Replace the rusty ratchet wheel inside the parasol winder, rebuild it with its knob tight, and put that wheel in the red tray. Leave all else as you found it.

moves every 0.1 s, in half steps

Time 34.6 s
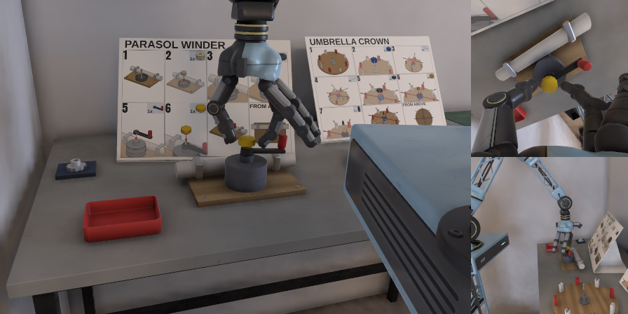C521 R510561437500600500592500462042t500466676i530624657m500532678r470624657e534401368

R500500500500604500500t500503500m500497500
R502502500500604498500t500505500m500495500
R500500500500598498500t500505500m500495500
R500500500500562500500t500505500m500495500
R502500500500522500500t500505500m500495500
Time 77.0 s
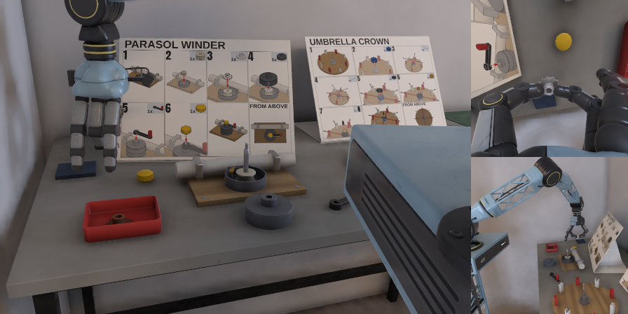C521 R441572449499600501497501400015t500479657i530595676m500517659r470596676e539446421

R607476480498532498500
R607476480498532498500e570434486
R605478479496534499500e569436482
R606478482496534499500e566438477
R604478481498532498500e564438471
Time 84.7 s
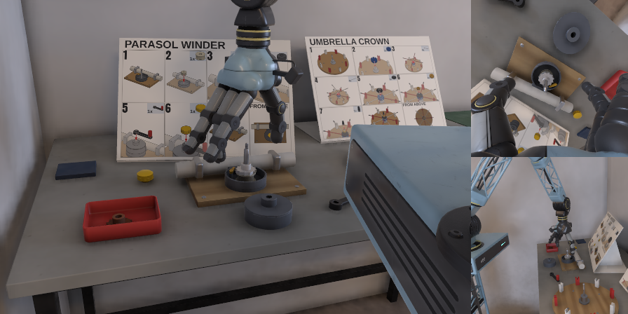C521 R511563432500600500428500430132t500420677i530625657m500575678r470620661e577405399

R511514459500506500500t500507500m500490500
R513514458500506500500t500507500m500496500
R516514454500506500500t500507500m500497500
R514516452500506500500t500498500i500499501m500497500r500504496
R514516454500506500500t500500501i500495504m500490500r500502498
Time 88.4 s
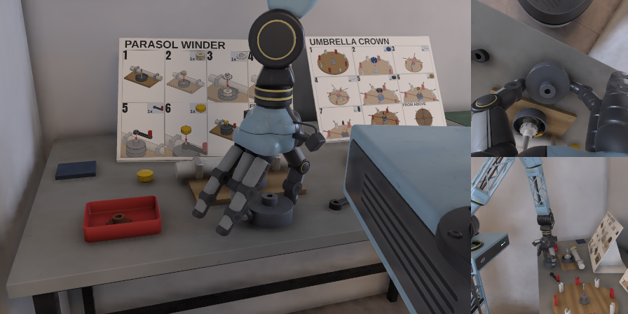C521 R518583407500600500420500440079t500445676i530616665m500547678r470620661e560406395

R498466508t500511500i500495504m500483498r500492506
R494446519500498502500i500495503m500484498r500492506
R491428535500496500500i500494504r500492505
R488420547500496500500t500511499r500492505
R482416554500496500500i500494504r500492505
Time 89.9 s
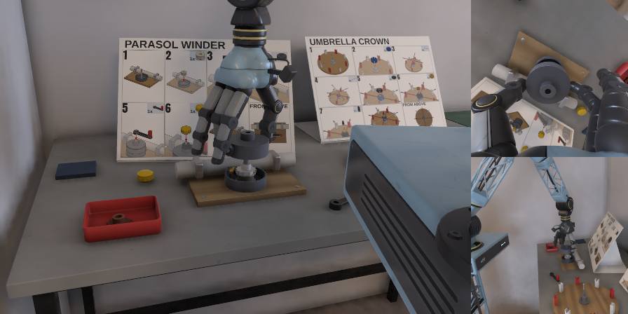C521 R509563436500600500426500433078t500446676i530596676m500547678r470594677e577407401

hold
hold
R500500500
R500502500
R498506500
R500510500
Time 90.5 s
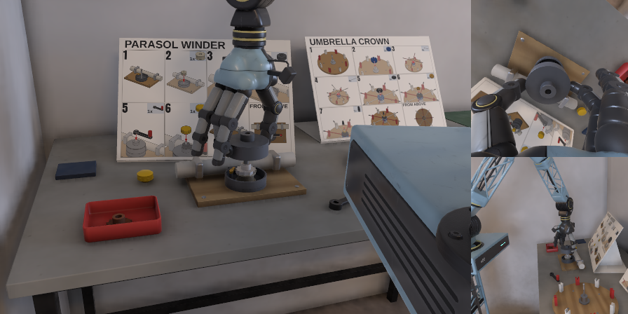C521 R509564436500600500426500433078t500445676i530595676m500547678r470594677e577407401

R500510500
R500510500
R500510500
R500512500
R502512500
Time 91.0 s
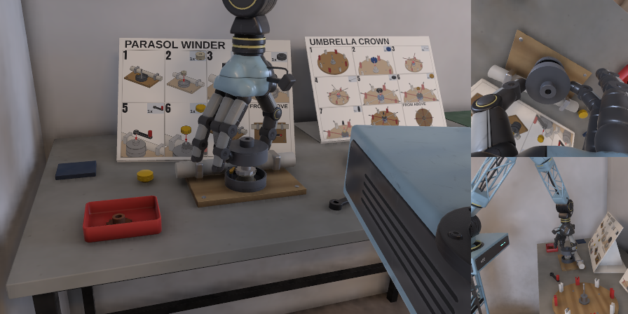C521 R509567436500600500426500433078t500445676i530595676m500547678r470594677e576409403

R500510500
R500510500
R500510500
hold
hold
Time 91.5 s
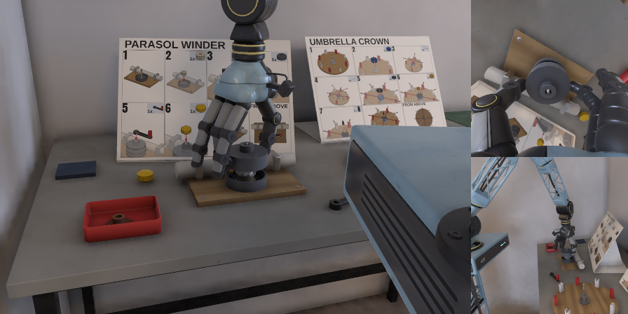C521 R509569436500600500426500433078t500445676i530595676m500547678r470594677e574410404

hold
R500510500
R500520500
R500524500
R502520498t500508500m500487499
R502512498t500503500m500496500
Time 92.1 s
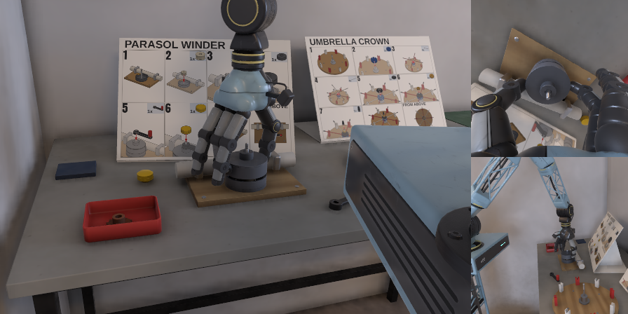C521 R509574436500600500426500433078t500445676i530595676m500547678r470594677e573413406

R500506500t500499500m500501500
hold
Rt500499500
Rt500499500m500501500
Rt500497501m500503500
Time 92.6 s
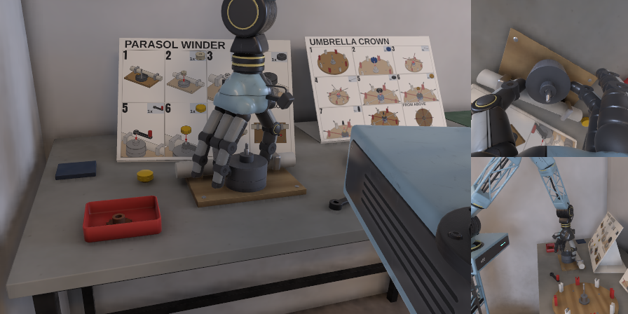C521 R509575436500600500426500433083t500443676i530595676m500549678r470594677e572413407

Rt500496501m500503500
Rt500496501i500504498m500503500r500504498
R500498500t500493500i500516492m500505500r500516491
R500490500t500492500i500517491m500508500r500523487
R502480500t500493499i500516490m500509500r500520488
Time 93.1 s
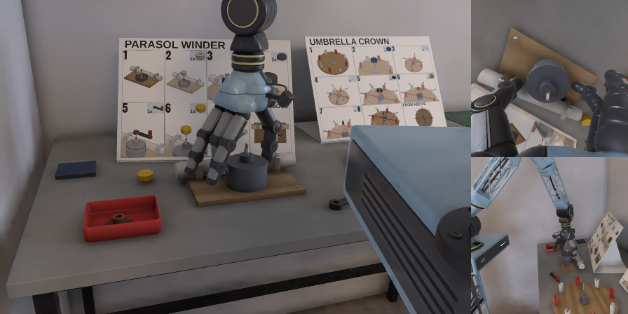C521 R509573436500600500426500433099t500435677i530610669m500557678r470613666e572413406

R502470500t500495499i500513490r500514490
R500464498t500494499i500513489m500498500r500509492
R500460498t500499500m500492500
R506458499500504500500t500504500m500489500
R519450498498516500500t500508500m500489500
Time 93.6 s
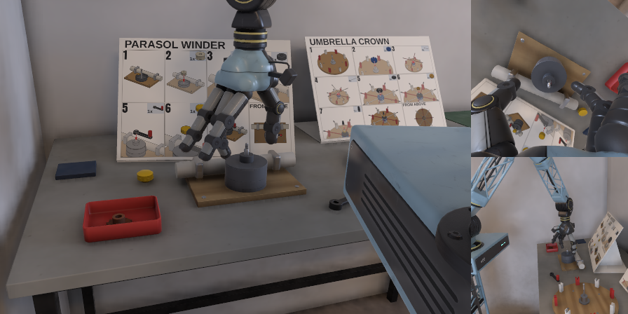C521 R510563436500600500424500435097t500432676i530624657m500552678r470621660e576407401

R533448497498528500500t500511500m500489500
R550460494498542500500t500512500m500488500
R567478492498554500500t500511500m500488500
R575492492498562500500t500510500m500489500
R577498492500564500500t500509500m500495500
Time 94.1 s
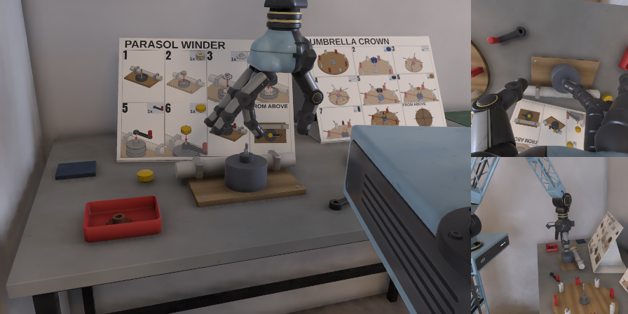C521 R526556434500600499403499475065t500447676i530624657m500535678r470621660e583398389

R578500490498562500500t500509500m500496500
R576502490498562500500t500510500
R575512492498562500500t500511500
R572526491498560500500t500512500
R570532490498556500500t500502499i500499501m500495499r500503497
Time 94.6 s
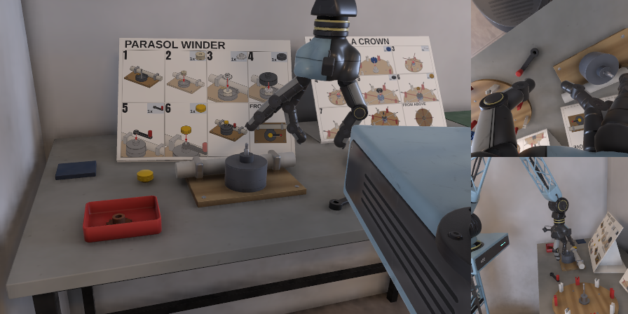C521 R545560432499600498405499531048t500461676i530624657m500533678r470621660e586394383

R570534490500554500500t500501500i500501500m500500499
R567532492500554498500t500503500m500501500
R563530491498550498500t500503500i500499501m500499500
R553526493498544500500t500506499i500496503m500492499r500501499
R544522493500536500500t500502500i500499500m500501500r500504496
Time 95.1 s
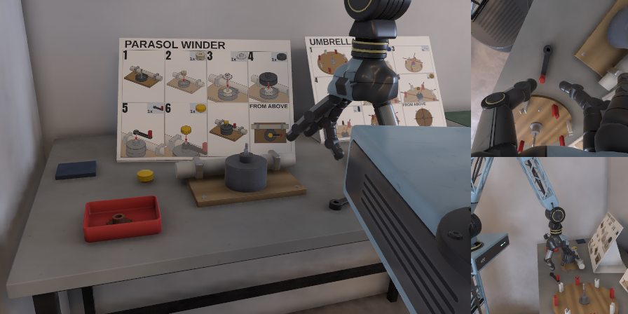C521 R560567430498600498426500568042t500463676i530623658m500529678r470620661e588395385

R533516497500526500500t500502500
R523510497500518500500i500502498
R513506499500510500500r500503497
R504502499i500501500
Rr500503497
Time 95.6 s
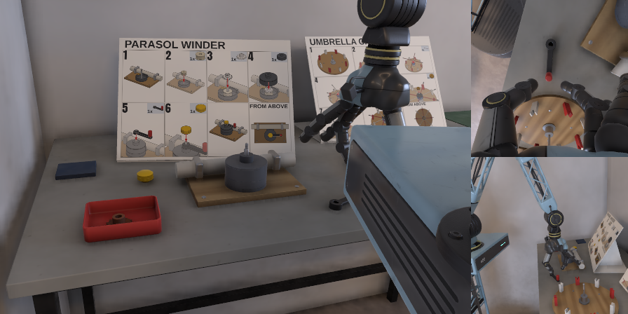C521 R565570429497600498437500578043t500465676i530626656m500532678r470618662e589395386

Rr500503497
R500502500t500502500m500499500r500506494
R500512502t500505500m500496500r500507494
R499524504500498498500
R497538503t500504500m500496500
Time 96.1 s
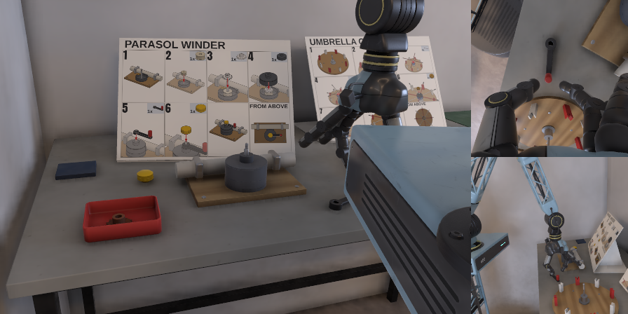C521 R565573429498600498437500577036t500469676i530625657m500529678r470623659e588397388

R498544502500498500500m500497500
R500540500500498500500t500506499i500497503m500491498r500499501
R502530500t500502500i500499500m500498500r500501499
R500516500t500504500i500500499m500497500
R500506500t500504500i500502498m500498501
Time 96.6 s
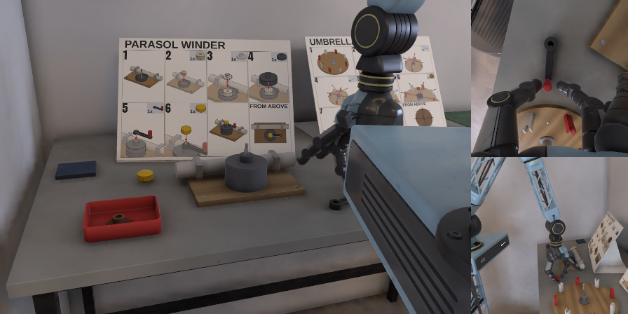C521 R565581430498600498436500577026t500474675i530623658m500524677r470623658e584403396

Rm500497501
Rt500504500m500496500
Rt500504500m500496500
R500500500t500504500m500495500
Rt500504500m500496500
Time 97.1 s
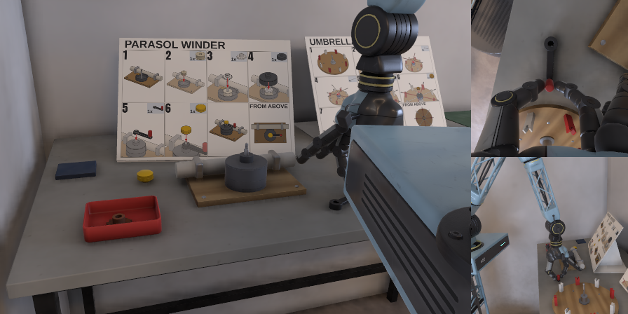C521 R565581430498600498436500577016t500479675i530625657m500518678r470623659e584403396

Rt500504500m500495500
Rt500502499i500499501m500496498r500501499
Rt500505498i500494505m500489496r500498501
Rt500509496i500493506m500483493r500494505
R500494500t500510496i500492506m500484493r500492506
R498486500t500511496i500492506m500484493r500493505
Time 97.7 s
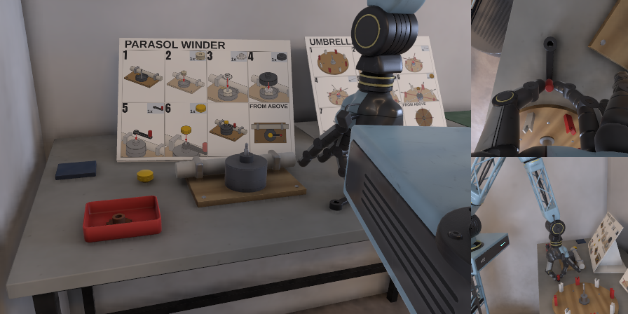C521 R565581430498600498436500577011t500481675i530618662m500516678r470614666e584402396

R487470503500504500500i500492506r500496503
R474454509500508500500i500492505r500499501
R450442516500516500500i500492505
R432440520500522498500i500492505
R421440526500524498500i500492505
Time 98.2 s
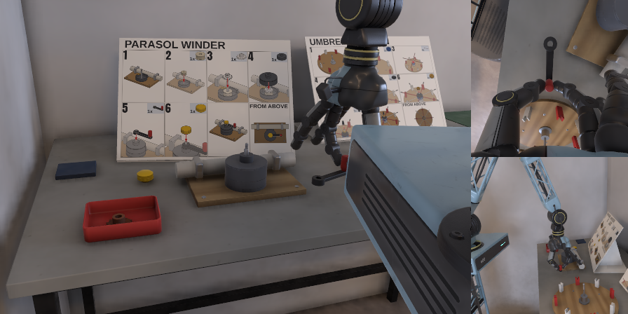C521 R556569433499600499444500583011t500481675i530606671m500516677r470609670e581396387

R416442527500524500500i500492505r500499500
R419442526500524500500
R419444526500524498500
R423454524500524498500r500495503
R432470520500522500500r500493504
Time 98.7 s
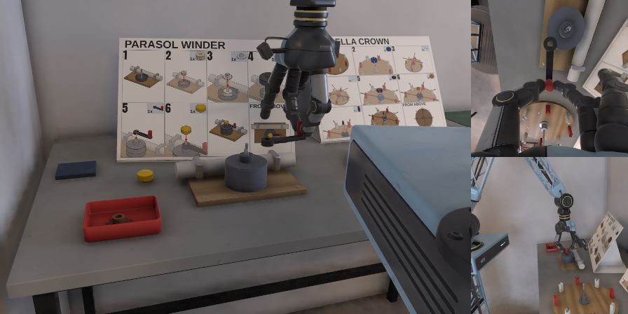C521 R534554440500600500464500593011t500481675i530598675m500516677r470606671e571393379

R454494515500514500500
R474512509502508500500
R489514504r500497501
R498506502
Rr500497501
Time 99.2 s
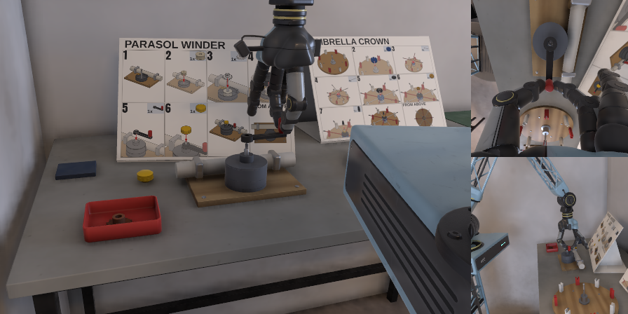C521 R527555442500600500472500596011t500481675i530598675m500516677r470599675e566395381

R500500500r500496501
hold
R500500500
R502502502500498500500
R501506504
R500510502
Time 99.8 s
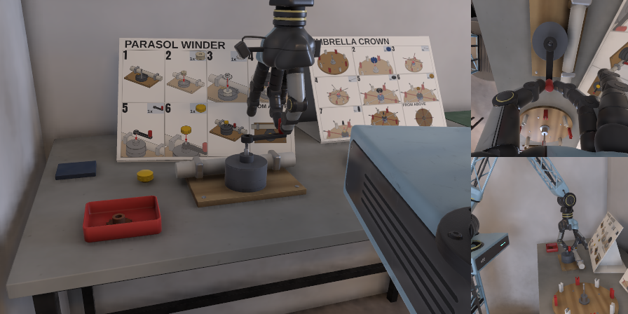C521 R527555442500600501471500596011t500481675i530598675m500516677r470594676e566396381

R500510500
R500510498
R500510500
R500510500
R500510500
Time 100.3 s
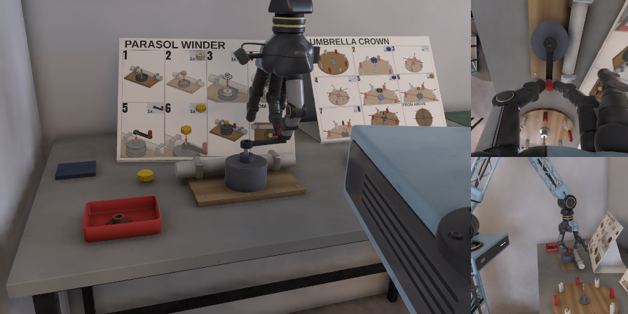C521 R527558442500600500471500596011t500481675i530598675m500516677r470594676e565397383

R502510498
R500510500
R500510500
R500506500
hold
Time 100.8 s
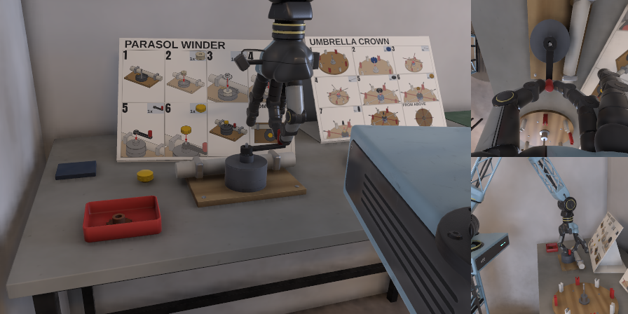C521 R527561442500600501471500596011t500481675i530598675m500516677r470594676e565398385

hold
R500504500
R500508500t500508497m500488495
Rt500503499m500496499
R500502500t500499500m500501500
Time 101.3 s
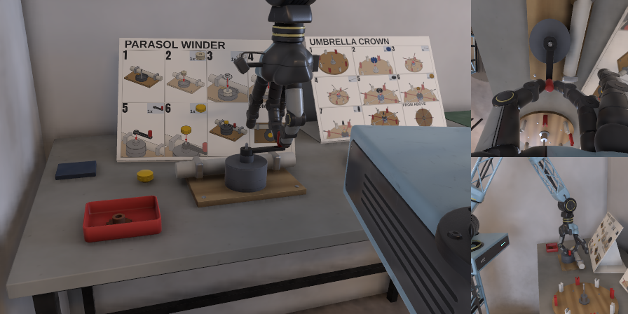C521 R527562442500600501471500596013t500481675i530598675m500517678r470594676e564399386

hold
Rt500499500
R500500500t500499500m500500499
Rt500497500i500502499m500503500r500502499
Rt500494500i500510494m500507500r500511495
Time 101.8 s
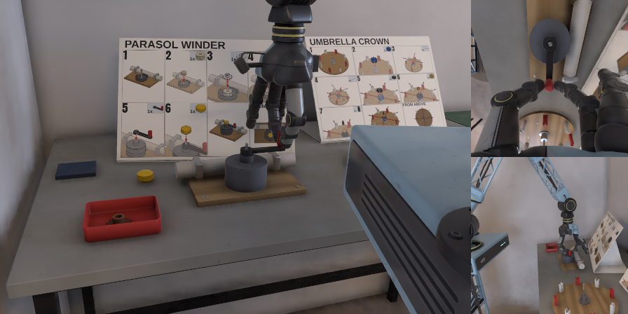C521 R527562442500600501471500596016t500479675i530598675m500518678r470595676e564399386

Rt500494500i500515491m500506500r500516491
Rt500497500i500519487r500520488
Ri500515489r500518488
R500498500t500498500i500511491m500502500r500513490
R500488500t500494500i500507494m500506500r500508494
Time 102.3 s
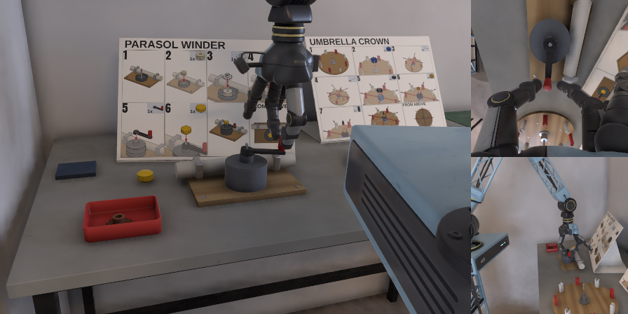C521 R527562442500600501471500596029t500473676i530621660m500525678r470621660e564399386

R502478500t500493500m500506500
R502466500
R498462500500498500500
R480464500500484500500i500501499
R459472499500466500500
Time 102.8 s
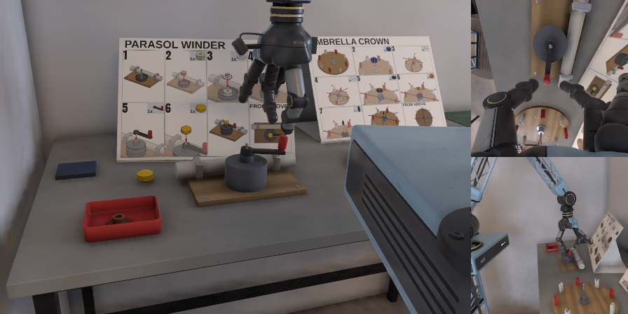C521 R526554442500600501467499594040t500467676i530624657m500530678r470624657e567395381

R430490501498442500500r500500499
R407508503498426500500
R395518502500416500500r500501499e475536550
R394520500500414500500r500503497e475540552
R398524501500416500500r500503497
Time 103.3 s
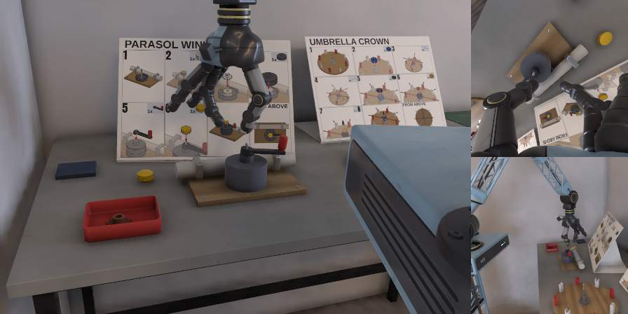C521 R500556443501600500411501547040t500467676i530625657m500530678r470621660e561402390

R397530503500418500500r500505496
R398534501500418502500
R400536499502420502500
R400536501502420502500r500503497
R400536501502422502500
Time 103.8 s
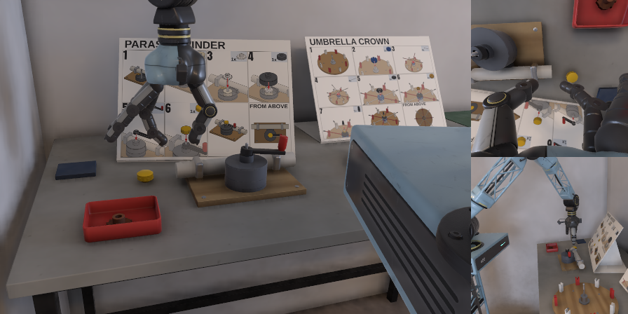C521 R473565443501600500404501473040t500467676i530625657m500530678r470623659e551417404

R414540502500430500500
R428540501500440500500r500503497
R447534499502456502500
R467526499502472502500
R484514501502488502500
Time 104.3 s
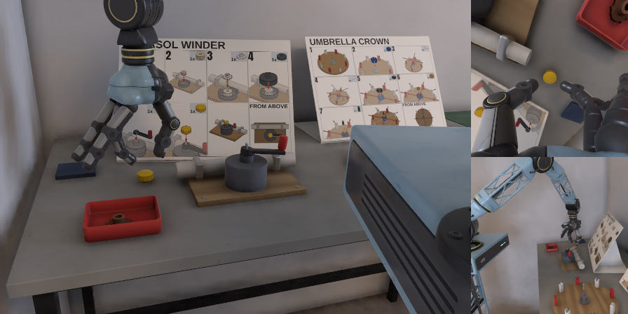C521 R458574443501600500423500436040t500467676i530625657m500530678r470622659e542431412

hold
hold
hold
hold
R502520500
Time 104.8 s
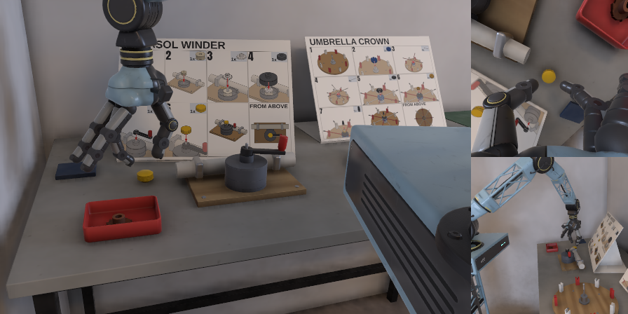C521 R457574444500600500423500436040t500467676i530625657m500530678r470622659e542432412

R504540501
R502548500
R500540500t500501500m500499500r500503498
R500524498t500504500m500496500
R502512500
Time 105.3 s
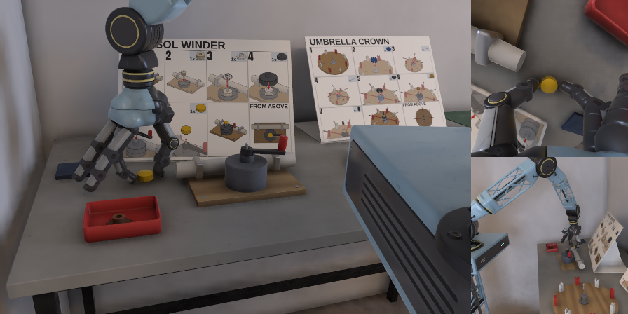C521 R458584444500600500423500436036t500469676i530625657m500528678r470624658e539437415

Rt500504500m500496500
Rt500504500m500496500
Rt500504500m500496500
Rt500501500m500500501
Rt500502499i500499502m500495498r500499501
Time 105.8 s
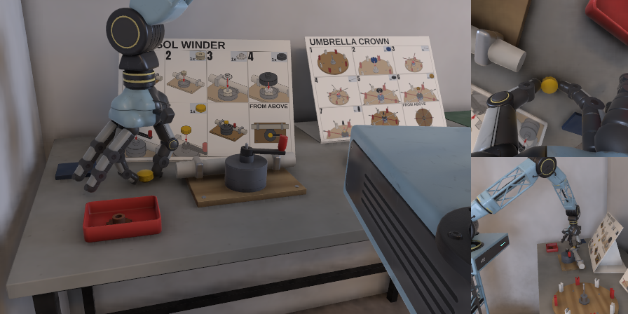C521 R458584444500600500423500436031t500472676i530625657m500526678r470624657e539437415

Rt500506498i500495505m500489496r500494505
Rt500509497i500493506m500485495r500493506
Ri500493506m500487496r500492506
R500498500i500492506m500487496r500492506
R500492500t500509498i500492506r500492506
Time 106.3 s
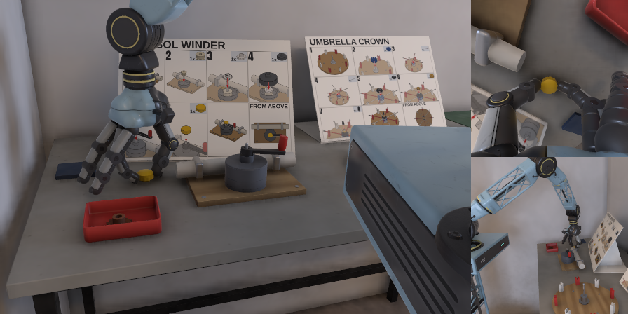C521 R458584444500600500423500436028t500473675i530617664m500524677r470615664e539437415

R502484500500498500500i500492506r500492505
R513464499500488500500i500492505r500492505
R525446497500476500500i500492505r500492505
R549432492500456500500r500492505
R568428490500438500500i500494503r500492504
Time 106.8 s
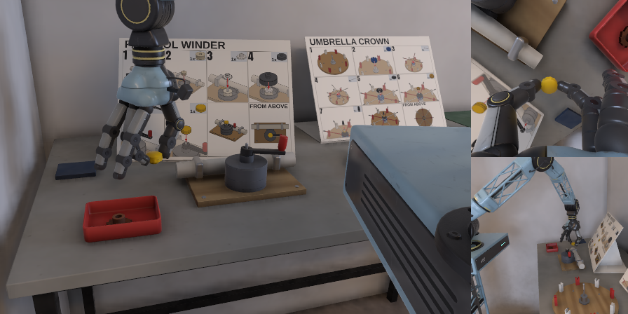C521 R465572443500600501441500419027t500473675i530604672m500524677r470602673e547430413

R584438489500424500500r500493503
R592454489498414500500i500496502r500494503e607466508
R595464487498412498500i500496502e608476511
R595466487498412498500
R593468485498414498500
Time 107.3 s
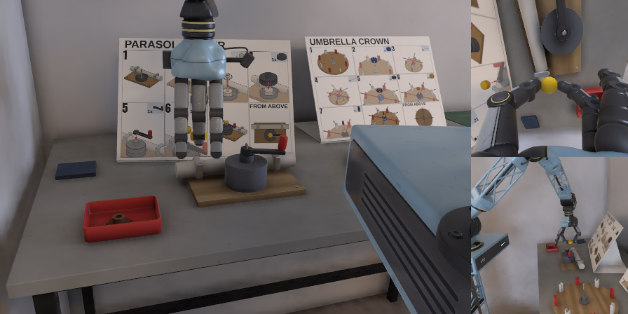C521 R489560439500600501515501401027t500473675i530598675m500524677r470595676e574420414

R593470487498414498500i500497501
R588476488498418500500
R580484489498426500500
R559502492500446500500
R536516495500466500500
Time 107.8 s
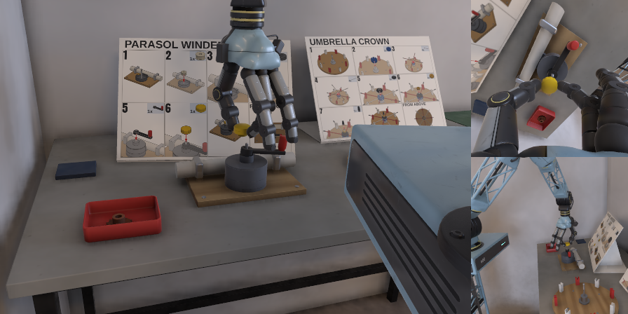C521 R508557436499600501570501429027t500473675i530595676m500524677r470595676e597417412

R517516497498484498500
hold
hold
R500500500
hold
hold
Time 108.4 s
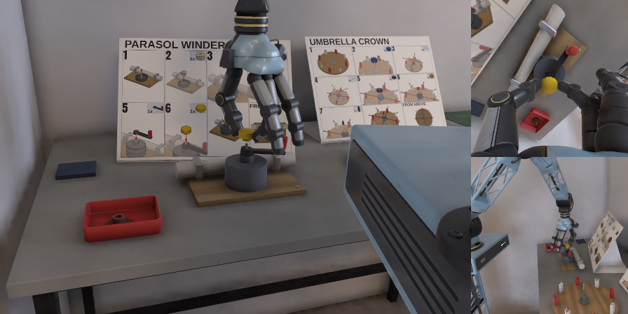C521 R510558436500600500573500432027t500473675i530595676m500524677r470595676e598418413

hold
R502502500
R502504500
R502506500
R500508500
R500510500
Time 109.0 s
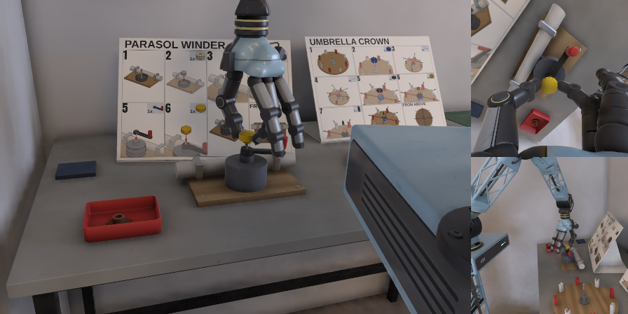C521 R510560436500600500573500432027t500473675i530595676m500524677r470595676e598419414

R500512500
R500510498
R500508498
hold
R502502500
R500500500
